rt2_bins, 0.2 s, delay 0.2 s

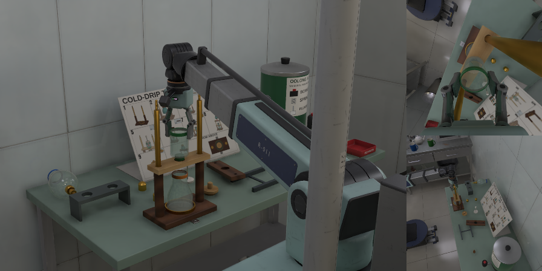R 706 -125 261, 0 0 -100, 86 51 0, 55. Base. Camera -512 799 791, 72 -60 -33, -64 -77 0

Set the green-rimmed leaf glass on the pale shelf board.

0 128 128 127 128 128 128 136 128 128 128
